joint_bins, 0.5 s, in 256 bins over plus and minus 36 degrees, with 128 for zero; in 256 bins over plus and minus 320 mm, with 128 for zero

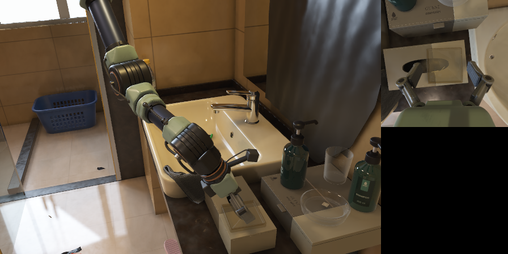R joints -16 32 52 31 -73 108, 513 267 104, 7 53 -85, 99 -13 0, 96. Torso joints 566. Base. Camera 1100 -31 677, -85 25 -47, 30 95 -5

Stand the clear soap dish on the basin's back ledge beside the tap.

127 136 97 132 149 116 255 128 128 128 128
